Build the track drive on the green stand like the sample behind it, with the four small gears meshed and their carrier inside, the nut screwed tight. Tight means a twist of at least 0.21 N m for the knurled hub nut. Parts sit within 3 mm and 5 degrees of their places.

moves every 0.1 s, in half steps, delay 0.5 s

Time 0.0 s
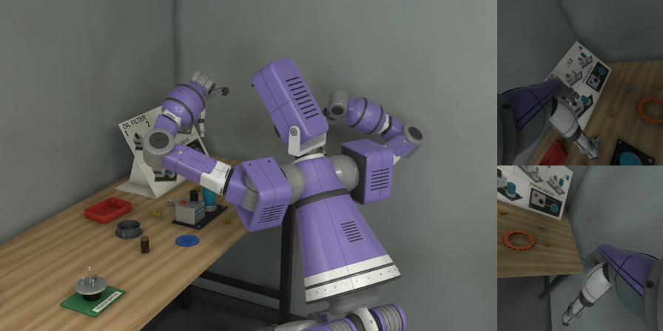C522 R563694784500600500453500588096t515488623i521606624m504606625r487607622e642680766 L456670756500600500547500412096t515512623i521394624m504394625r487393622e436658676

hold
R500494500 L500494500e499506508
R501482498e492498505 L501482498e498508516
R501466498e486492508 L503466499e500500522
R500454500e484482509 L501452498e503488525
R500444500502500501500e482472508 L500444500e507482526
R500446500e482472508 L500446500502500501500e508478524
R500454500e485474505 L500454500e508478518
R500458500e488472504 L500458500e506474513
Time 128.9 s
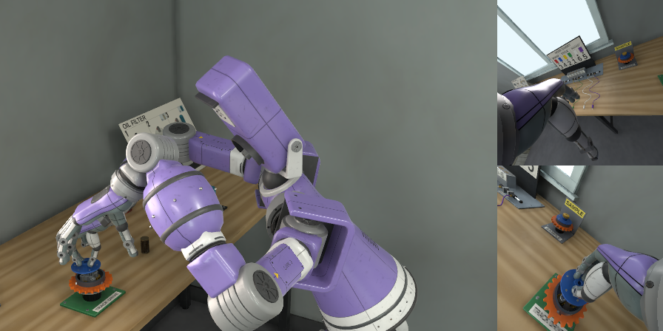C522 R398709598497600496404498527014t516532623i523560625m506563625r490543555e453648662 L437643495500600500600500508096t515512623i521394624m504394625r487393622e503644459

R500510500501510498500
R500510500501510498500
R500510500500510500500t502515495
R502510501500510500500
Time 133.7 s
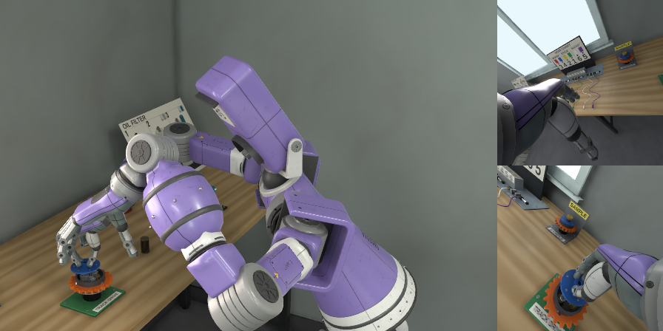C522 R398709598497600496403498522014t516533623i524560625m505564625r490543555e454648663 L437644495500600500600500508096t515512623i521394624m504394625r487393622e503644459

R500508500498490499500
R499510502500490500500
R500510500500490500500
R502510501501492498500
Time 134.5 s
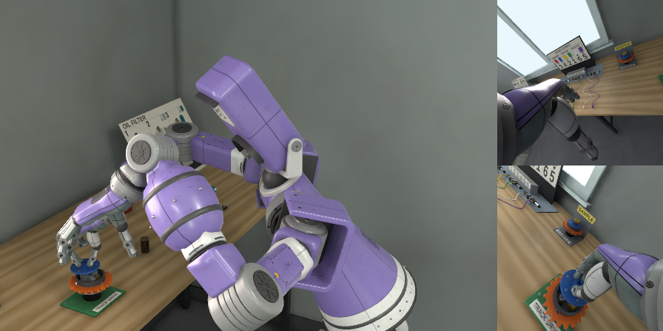C522 R397709598498600495400498510014t517533624i523560625m505563625r490543555e455649666 L437644495500600500600500508096t515512623i521394624m504394625r487393622e504644459

R500510500501510498500e495494490
R500510500501510498500 Le500502500
R502510501501510498500
R501510503500510500500
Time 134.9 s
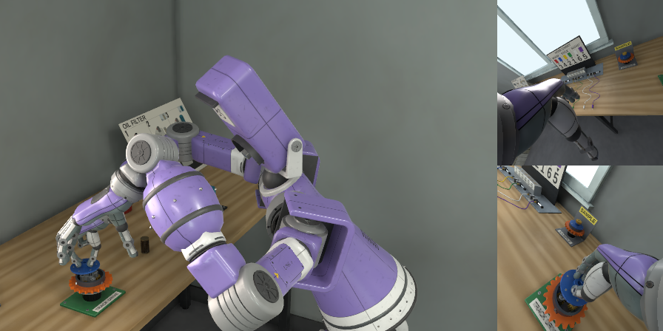C522 R397709598498600496400498508014t517533624i523560625m505563625r490543555e455649666 L437644494500600500600500508096t515512623i521394624m504394625r487393622e504644459

R500510500500510500500i499492498
R502510501500510500500
R500510500501510498500
R502510501501510498500e495496490
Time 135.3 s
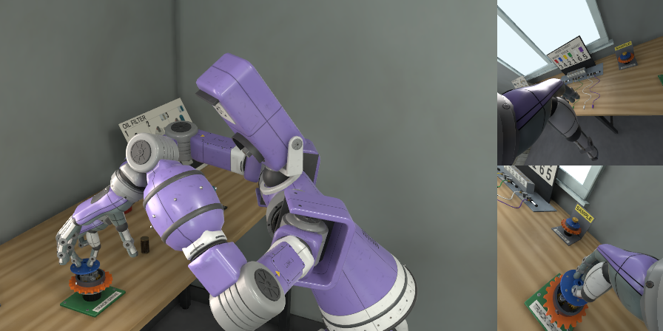C522 R397709598498600496401498514014t516533623i524560625m505564625r490543555e454648665 L437644494500600500600500508096t515512623i521394624m504394625r487393622e504644458

R502510501501510498500
R502510501500510500500
R502510501500510500500
R502510501501510498500
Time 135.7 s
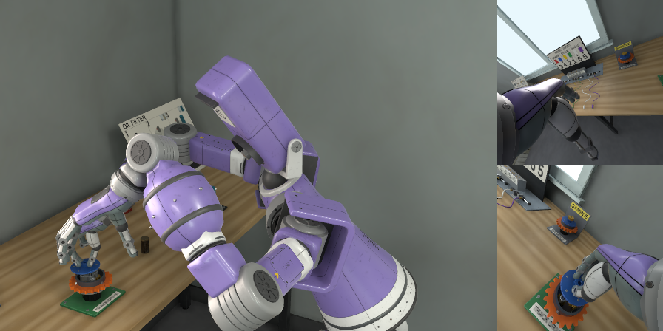C522 R397709598497600496402498521014t516533623i524560625m506564625r490543555e454649663 L437644495500600500600500508096t515512623i521394624m504394625r487393622e504644459

R500510500501512498500
R500510500501510498500
R502510501500510500500
R502512501500510500500
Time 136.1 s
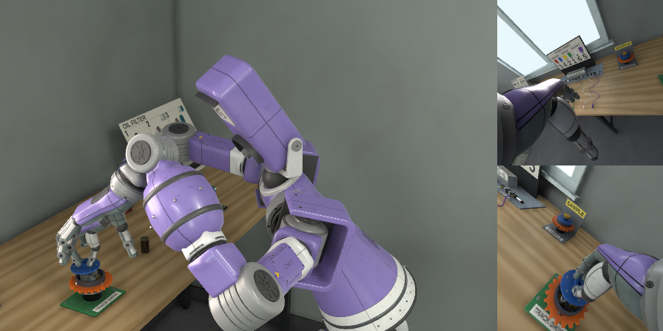C522 R397709598497600496404498528014t516533623i524560625m506564625r490543555e453648662 L437644495500600500600500508096t515512623i521394624m504394625r487393622e504644459

R502516501501504498500
R504520501501498496500
R506524502501494496500
R506528502501494496500
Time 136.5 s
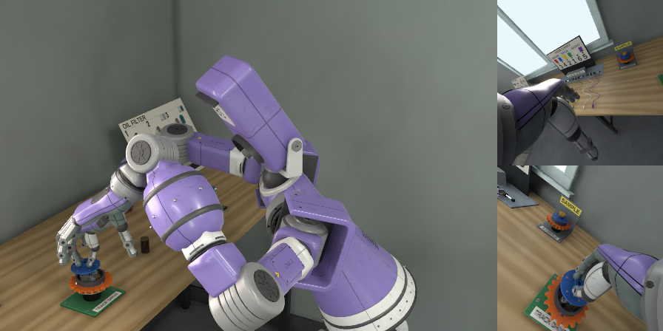C522 R397709598497600496406498535014t515533623i524559625m506564625r490543555e452648660 L437644495500600500600500508096t515512623i521394624m504394625r487393622e504644459

R507532503500494496500
R509536504500494496500
R509540504501494496500
R509544504502492494500 L496502500
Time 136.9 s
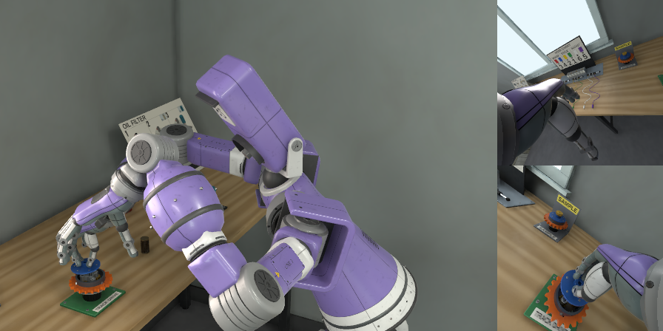C522 R397709598497600497407498537014t516533623i524559625m506564625r490543555e452649659 L437644495500600500600500508096t515512623i521394624m504394625r487393622e504644459

R511548504503492493500
R511552504501494492500
R511556504501494492500
R513560505503494493500
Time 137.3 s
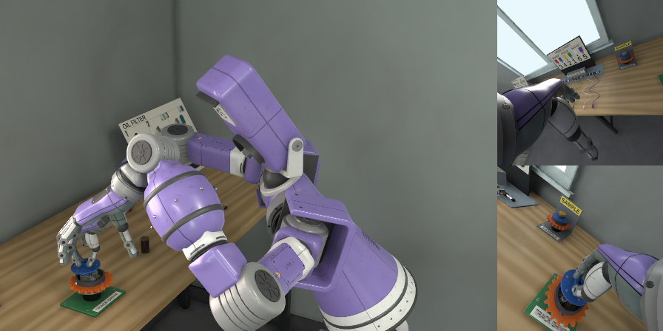C522 R398709598497600496406498533013t517534623i524560625m505565625r490543555e452649660 L437644495500600500600500508096t515512623i521394624m504394625r487393622e504644459

hold
R496504500500500500500
hold
R494504500
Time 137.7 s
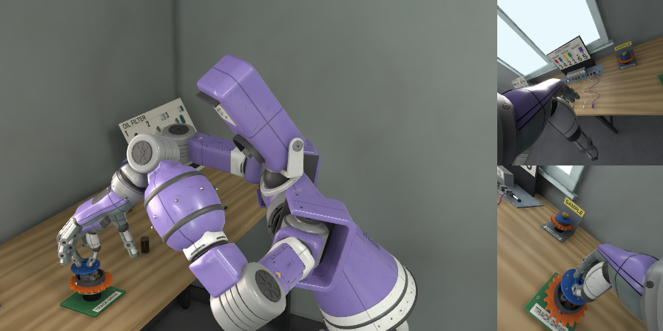C522 R398709598497600496404498529013t518535622i525561626m505565624r490543555e453649661 L437644494500600500600500508096t515512623i521394624m504394625r487393622e504644458

Rt500513496i498495498m501491497
hold
R502502501e499508502 Le492506503
R502498501
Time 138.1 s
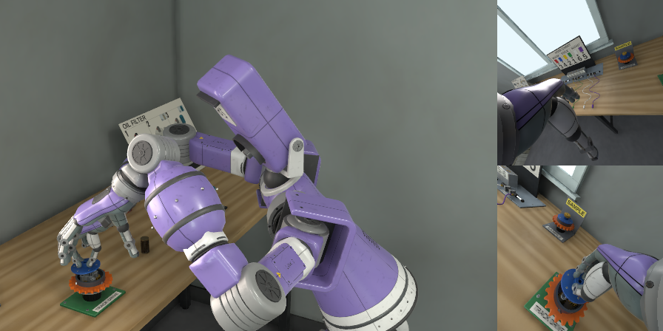C522 R398709598498600497404499527013t518536622i525562626m505566625r490543555e453649662 L437644494500600500600500508096t515512623i521394624m504394625r487393622e504644458

R504494500
R508494501503498499500
R510496502504496500500t500510497i500497499m499493498 L500502500
R513498501504496501500
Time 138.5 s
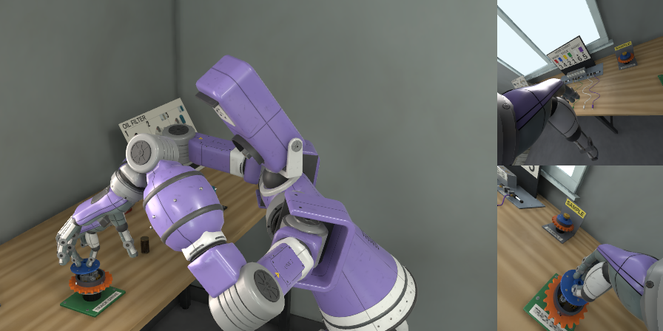C522 R397709598497600497404498527014t517534623i524560625m506564625r490543555e453649662 L437644495500600500600500508096t515512623i521394624m504394625r487393622e504644459

R509498499502496501500
R504500501502498501500i499497499
hold
R500500500
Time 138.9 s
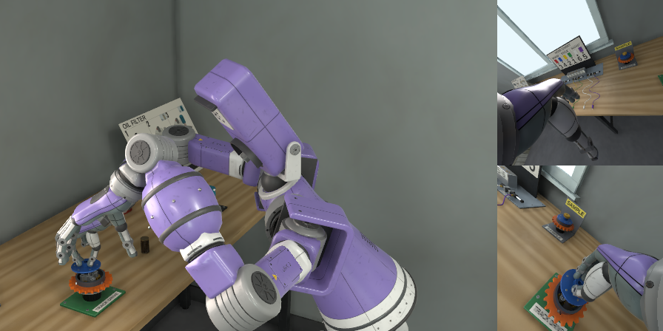C522 R398708598498600497404498527014t517533623i524560625m506564626r490543555e453650662 L436644495500600500600500508096t515512623i521394624m504394625r487393622e503645459

hold
hold
R503500499504502501500
R503500497
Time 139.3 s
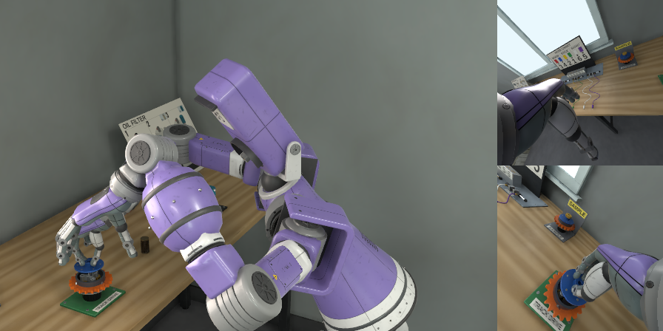C522 R400708598497600499403497524014t517533623i524561625m505565626r490543555e453650663 L436644495500600500600500508096t515512623i521394624m504394625r487393622e503645459

R501504496
R500506500
R500508500
hold
hold
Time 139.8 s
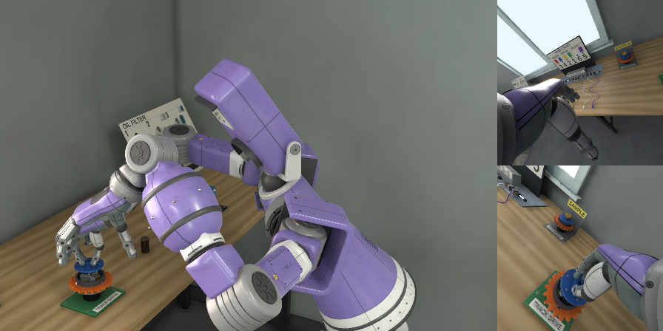C522 R400708598497600500403497525014t517534623i524561625m505565626r490543555e453650662 L436644495500600500600500508096t515512623i521394624m504394625r487393622e503645459

Rt501510497m500492497
hold
hold
R500506500
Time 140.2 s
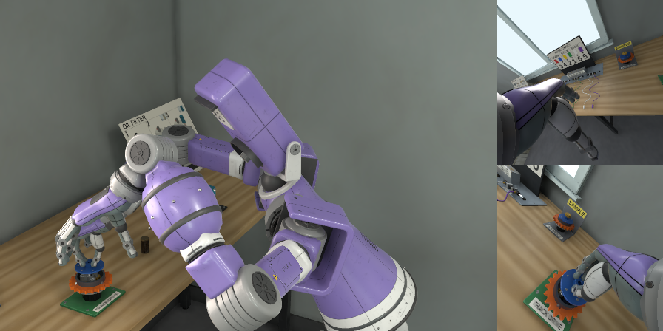C522 R400709598496600501403496525014t517534623i524561625m505565626r490543555e453650662 L436644495500600500600500508096t515512623i521394624m504394625r487393622e503645459

R500514500
R500518500
R500520500
R500520500i499498500
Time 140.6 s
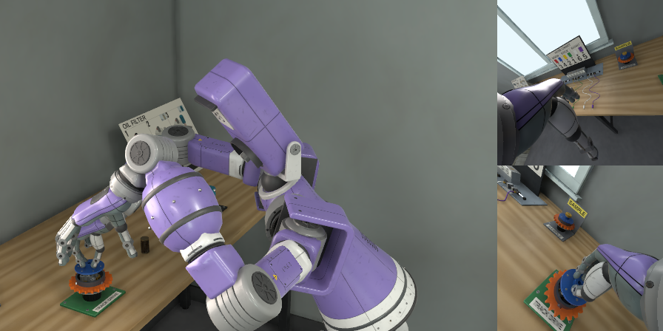C522 R400709598496600501403496525014t518534623i524561625m505564626r490543555e453650662 L436644495500600500600500508096t515512623i521394624m504394625r487393622e503645459

R502520501
R500512500
hold
R500502500t500511496i500496499
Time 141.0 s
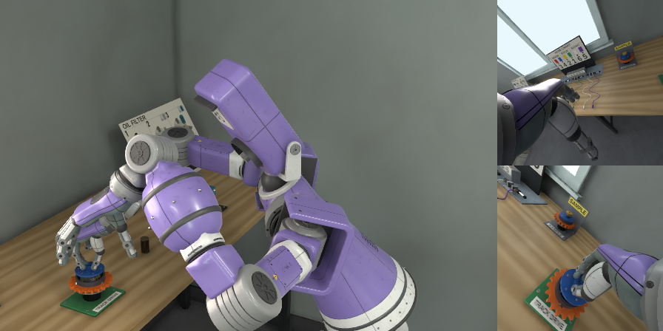C522 R400712598497600501403496525014t518534623i524561625m505564626r490543555e452651662 L436644495500600500600500508096t515512623i521394624m504394625r487393622e503645459

Ri500497499
hold
R500500500500496500500t499510497
R500500500500492500500
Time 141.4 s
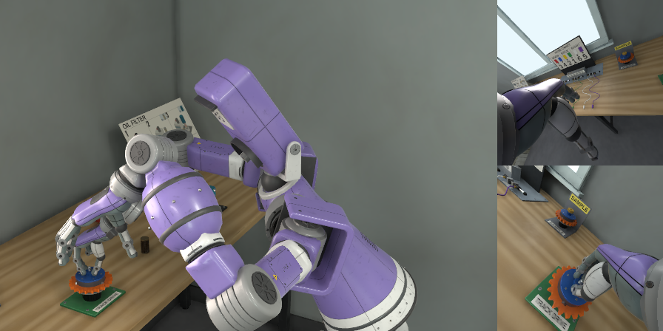C522 R400715598496600501403496525014t518534623i524562626m505564626r490543555e452653661 L436644495500600500600500508096t515512623i521394624m504394625r487393622e503645459

R500500500500490500500e504490506
R500500500500490500500e504490506
Re503498508
R502500501500498500500
Rt499511496m501492497
hold
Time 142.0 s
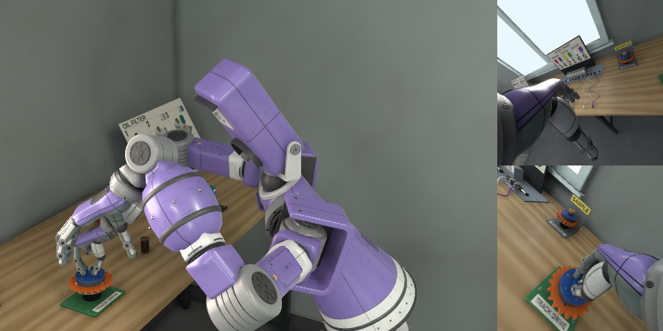C522 R400715598496600501403496522014t519534623i524561626m505564626r490543555e453653662 L436644495500600500600500508096t515512623i521394624m504394625r487393622e503645459

Rt499508497i499498499m500494497
Rt500503499i500499499m499498499
R500500500500498500500t500499500i500501500m499500500
Rt500499500i500501500m500501500
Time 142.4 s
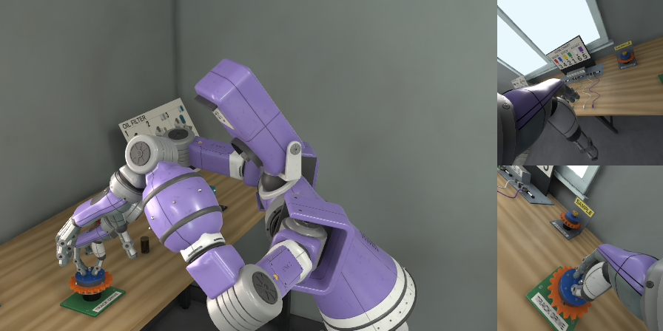C522 R401715598496600501402496518014t518534623i524561626m505564626r490543555e453653663 L436644495500600500600500508096t515512623i521394624m504394625r487393622e503645459

R500496500500500500500t500498500i500502500m500502500
R500480500t500498500i500503500m500502500
R499460502t499494501i500507500m500505500r500499502
R502436511500498500500t498488501i499512500m501509500r500499505
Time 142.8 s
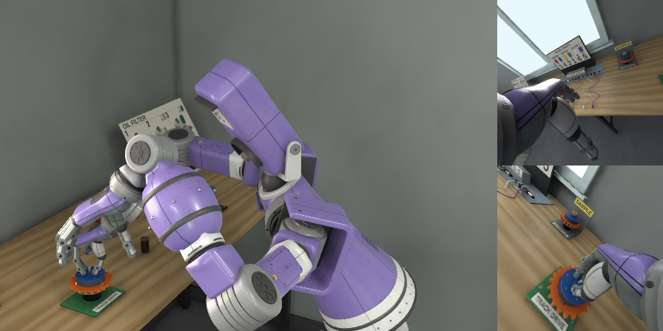C522 R401715598496600501402496518015t518534623i524562625m505565626r490543555e453653663 L436644495500600500600500508096t515512623i521394624m504394625r487393622e503645459

R505428527500494500500t498489501r500498507e525462531
R509448561500492500500t498493500i499505500m501504499r500498506e540474558
R514476593501492498500t498497500i500501500r500499505e557496582
R518498610499492497500e572510592
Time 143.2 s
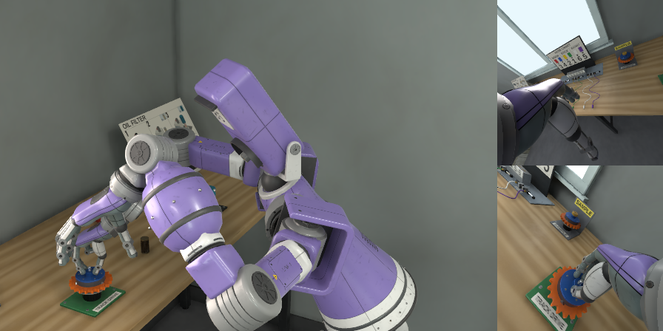C522 R401714598496600501402496517019t518531623i525564625m505567626r490543555e453652663 L436644495500600500600500508096t515512623i521394624m504394625r487393622e503645459

R517502612499492497500r500500502e577512585
R518502610501492498500e582518578
R517498612500492500500r500500501e588516572
R516502611501492498500
